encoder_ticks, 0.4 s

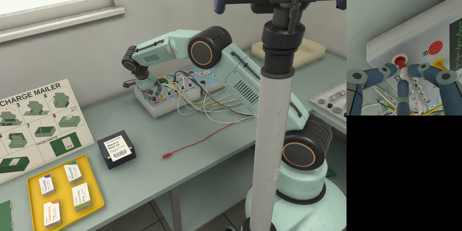R joints -23 44 65 -29 63 89, 619 159 116, 21 -33 -92, 56 -74 39, 20, tips 0 -21 147, 15 6 145, -15 7 146. Torso joints 269. Base. Camera -252 528 785, 67 -36 -65, -52 -85 -6
1790,2546,2788,1717,2761,3062,20,0,-21,147,15,6,145,-15,7,146,269,0,0,2048

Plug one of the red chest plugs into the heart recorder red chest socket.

1850,2558,2711,1915,2816,2898,24,0,-21,147,17,9,146,-17,9,146,269,0,0,2048
